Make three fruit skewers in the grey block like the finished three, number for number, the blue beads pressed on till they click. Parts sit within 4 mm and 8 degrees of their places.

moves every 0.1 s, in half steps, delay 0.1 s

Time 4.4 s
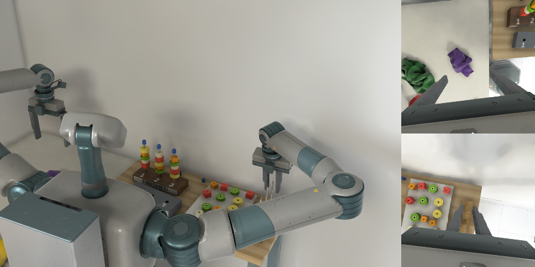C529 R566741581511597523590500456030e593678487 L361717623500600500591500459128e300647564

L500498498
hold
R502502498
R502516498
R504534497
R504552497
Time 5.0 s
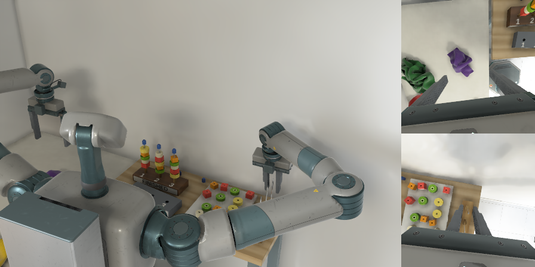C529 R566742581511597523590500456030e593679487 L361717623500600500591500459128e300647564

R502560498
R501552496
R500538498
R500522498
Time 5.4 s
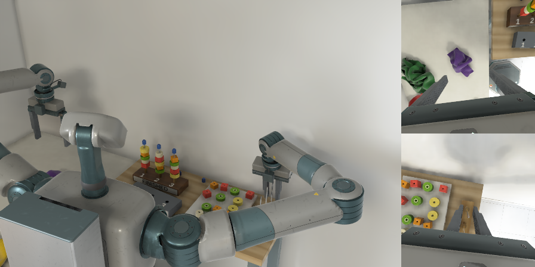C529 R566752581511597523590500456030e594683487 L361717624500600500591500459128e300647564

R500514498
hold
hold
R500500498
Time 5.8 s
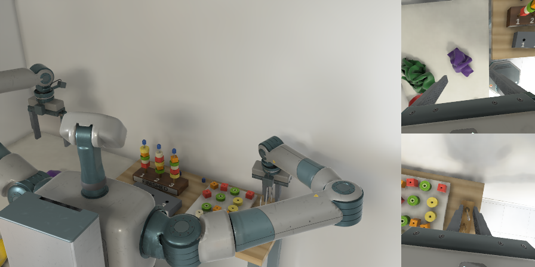C529 R566755581511597523590500456030e594684488 L361717623500600500591500459128e300647564

R500500498500500500471
hold
R500498498
hold
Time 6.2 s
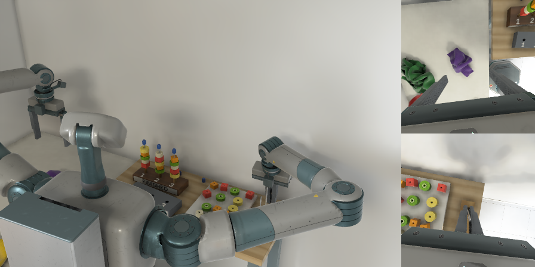C529 R566755581511597523590500456003e594684488 L361717623500600500591500459128e300647564

hold
hold
hold
R500460498
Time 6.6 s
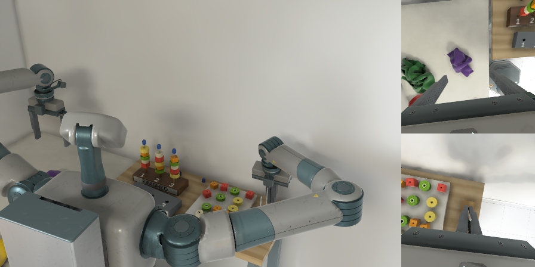C529 R566755581511597523590500456003e594684488 L361717623500600500591500459128e300647564

R496420499e494464503
R478386504e490448512
R455384508e483442529
R422412518e475450555
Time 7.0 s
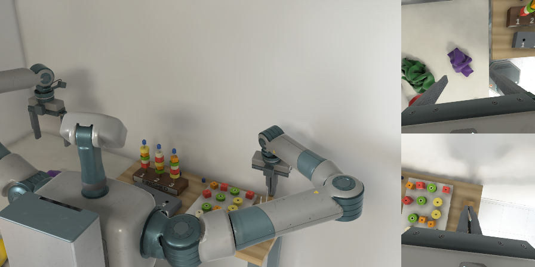C529 R563739581511597524590500456003e592677489 L361717623500600500591500459128e300647564

R395448525e469458575
R373480531e463470590
R365498530e456474597
R363506530e451480600
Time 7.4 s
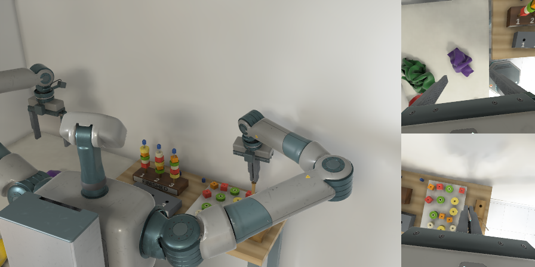C529 R541733587512597523590499456003e586670503 L361717624500600500591500459128e300647564

R365510530e445482601
R365510530e439486602
R365510530e431486604
R365510530e425488603
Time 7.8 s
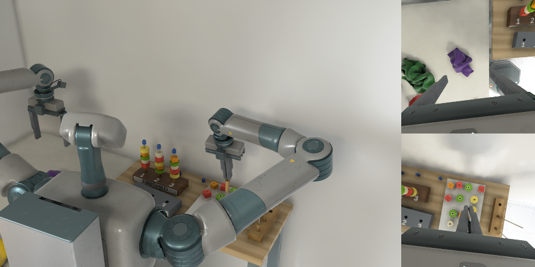C529 R520735592512597523590499456003e576667520 L361717624500600500591500459128e300647564

R366510532e418488600
R367510532
R367510530
R367510530
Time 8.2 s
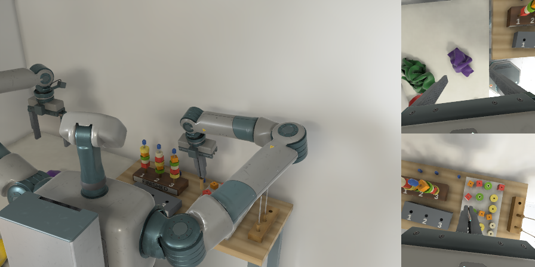C529 R494737599512597523590499456003e561665537 L361717624500600500591500459128e300647564

R365508530
R366508532
R366508532
R365510530e382500566
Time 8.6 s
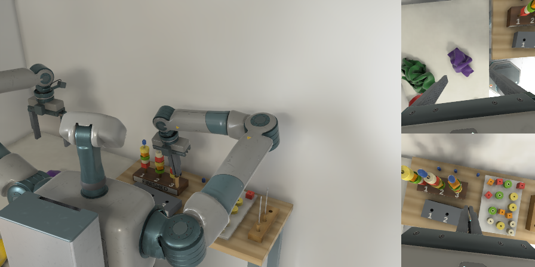C529 R474739604512597523590499456003e542665552 L361717624500600500591500459128e300647564

R367510530e379504560
R371508529e379506552
R379508528
R400506522
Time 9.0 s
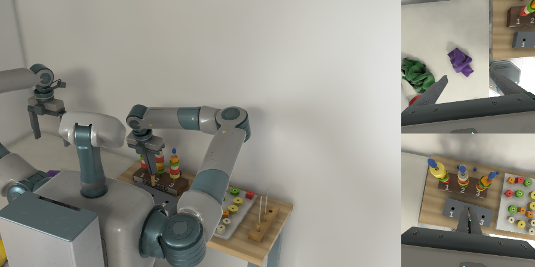C529 R451741609512597522590499456003e521666561 L361717624500600500591500459128e300647564

R427504515
R461500507
hold
R498498498
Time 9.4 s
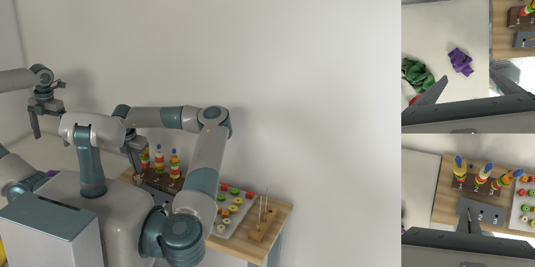C529 R442742612512597523590500456003e512667564 L361717624500600500591500459128e300647564

hold
hold
R500512500
R500526500
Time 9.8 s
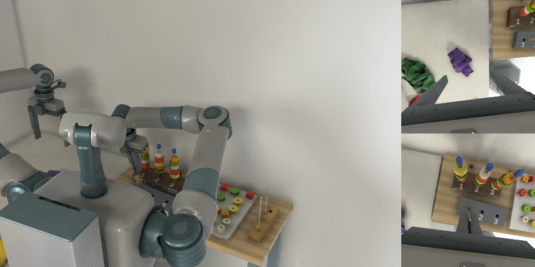C529 R441742612511597523590500456003e512667564 L361717624500600500591500459128e300647564

R500532500
R502528498
R502526498
R501528496
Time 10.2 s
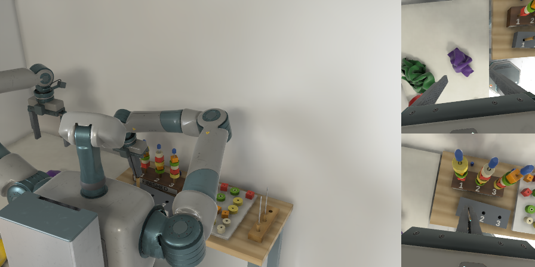C529 R441748612512597523590500456003e512670565 L361717624500600500591500459128e300647564

R500530498
R500530498
R502524498
R502516498
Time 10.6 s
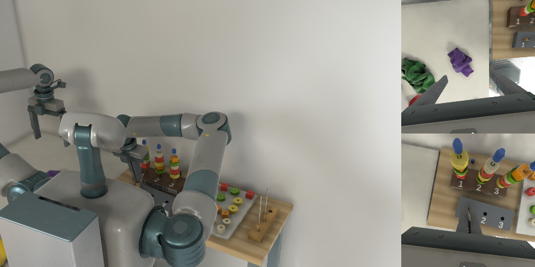C529 R441753612512597523590500456003e512673566 L361717624500600500591500459128e300647564

R502508498
hold
hold
R502500498500500500527
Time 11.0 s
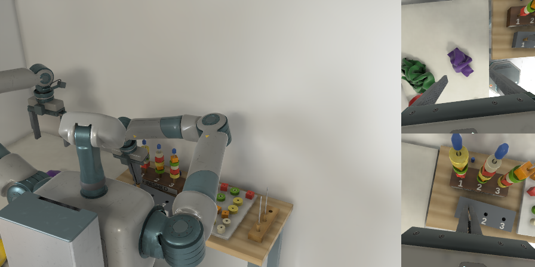C529 R441754612512597523590500456003e512674566 L361717623500600500591500459128e300647564

hold
hold
hold
R499476496
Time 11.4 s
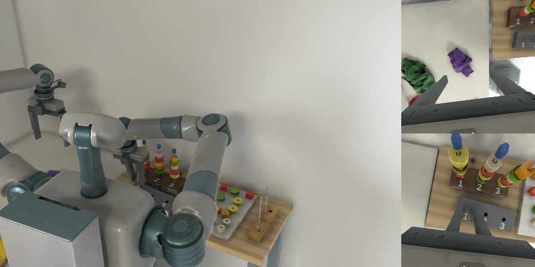C529 R441754612512597523590500456030e512674566 L361717624500600500591500459128e300647564

R501440496
R502402498500502500500
R502376498
R502366498500504500500
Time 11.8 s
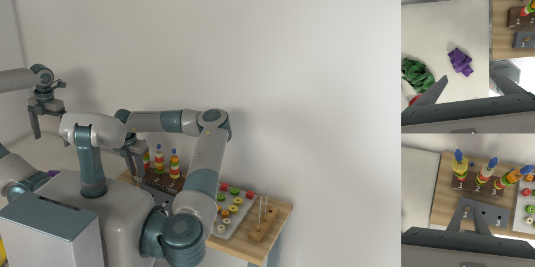C529 R441741612512597523589500455030e512667564 L361717624500600500591500459128e300647564

R503362495
R521374490
R551394479500502500500
R585424467500504500500
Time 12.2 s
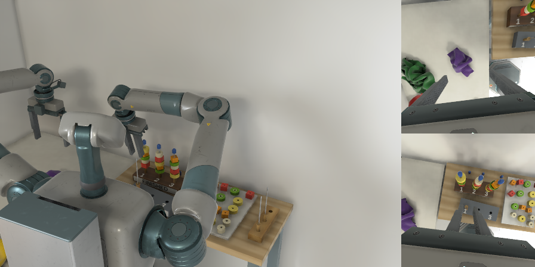C529 R444719611512597523589500454030e514655559 L360717624500600500591500459128e300647564

R612456456
R625478449e613486452
R629490449500502500500
R629492449500504500500
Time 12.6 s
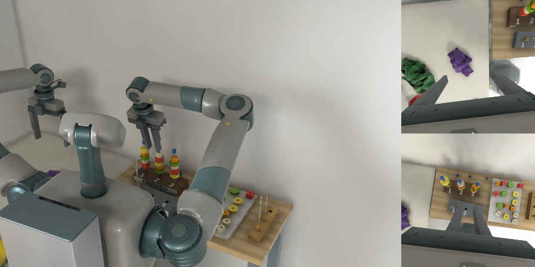C529 R467713603512597523588501453030e533651551 L361717624500600500591500459128e300647564

R629494447
R629494447
R629494447498504498500
R629492449e598510420
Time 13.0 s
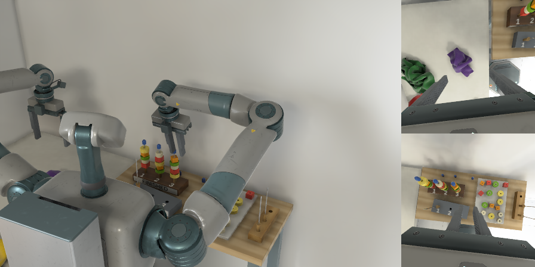C529 R489713594512597523587501451030e553653539 L361717623500600500591500459128e300647564

R629492449e595512414
R629492449500504500500e591516409
R629492449e587522407
R629492449e581524404
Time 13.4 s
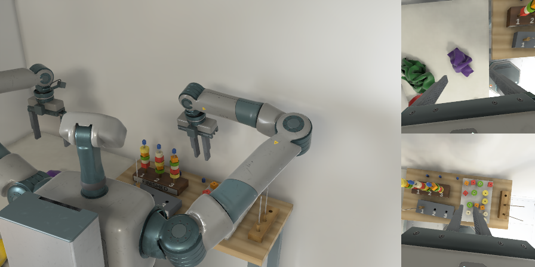C529 R509712587513597523586501449030e570655523 L361717623500600500591500459128e300647564

R629492449500502498500e574526402
R629494449500504498500e568528401
R629492449e561530400
R629492449e555530399
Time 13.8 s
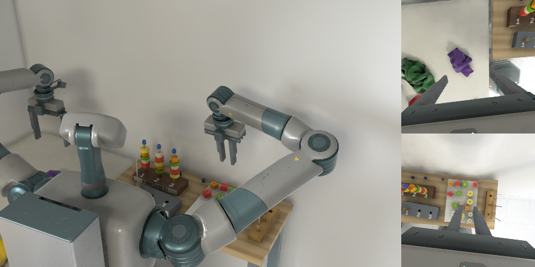C529 R531711578513596523585500448030e582660505 L361717623500600500591500459128e300647564

R629492449500504500500e549534400
R623504450e542536403
R618522453
R591556462500504498500
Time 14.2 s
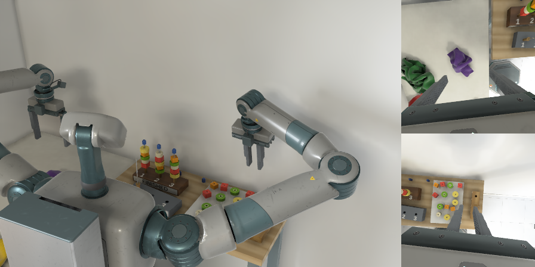C529 R552711570513597523585501447030e590667487 L361717623500600500591500459128e300647564

R557590476
R523616490
R506626497500502500500e511554494
R500612498500502500500
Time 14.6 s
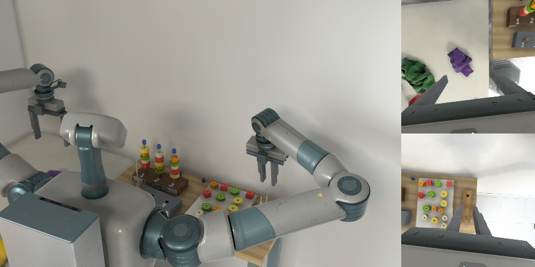C529 R559732568514597522584500445030e594677481 L361717624500600500591500459128e300647564

R497586496
R497554496
R500526498
hold
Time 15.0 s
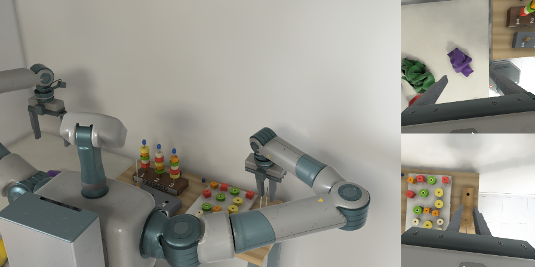C529 R559741567514597522583500445030e595681481 L361717623500600500591500459128e300647564

hold
R500498498
hold
R500508498
R502524498
R501544496
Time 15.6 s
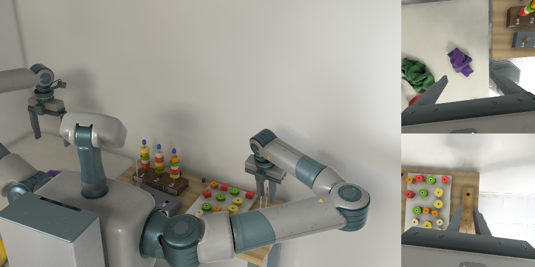C529 R559742568514597522583500445030e595682481 L361717623500600500591500459128e300647564

R501558496
R501558496
R500546498
R500530498
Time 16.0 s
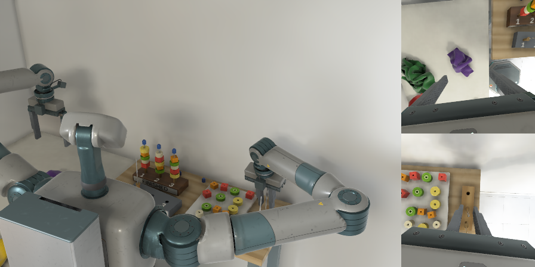C529 R560751567514597522583500445030e595687481 L361717623500600500591500459128e300647564

R500518498
hold
R500504498
hold
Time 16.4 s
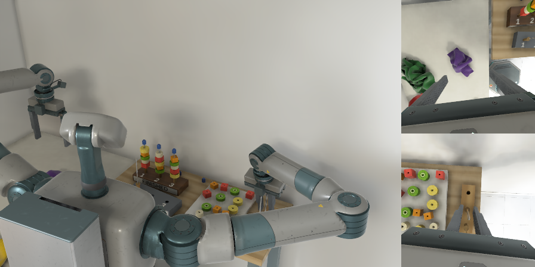C529 R560755567514597522583500445030e596688481 L361717623500600500591500459128e300647564

R500500498500500500470
hold
hold
hold
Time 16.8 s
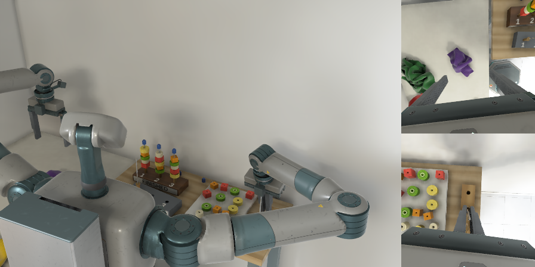C529 R560755567514597522583500445003e596688481 L361717623500600500591500459128e300647564

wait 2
R500462498e497478505
R498424498e495462505
R482392503e489446520
R463388509e486446535
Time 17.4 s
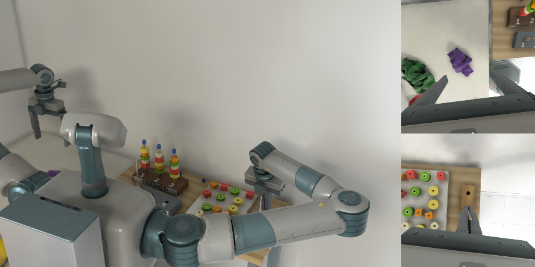C529 R559745567514597522583500445003e595683481 L361717623500600500591500459128e300647564

R431412522e479450565
R406444531e471458588
R385476537e462468608
R377496538e457474613
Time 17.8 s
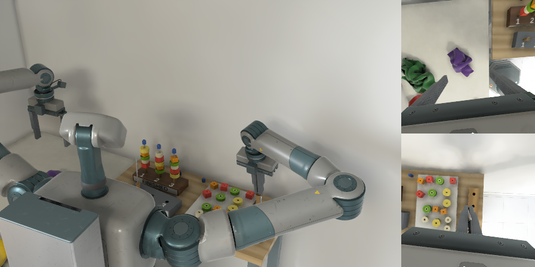C529 R547734571515597522583500445003e591675494 L361717623500600500591500459128e300647564

R375508538e450480617
R375512538e442484618
R375512540e435486617
R375510540e429488614
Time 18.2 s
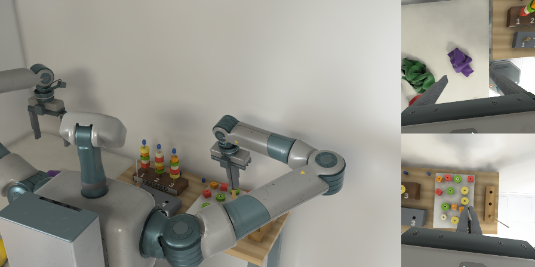C529 R526735578515596522583499445003e581671514 L361717624500600500591500459128e300647564

R377510540e422490611
R377510538e417494606
R377510538e409494604
R377512538
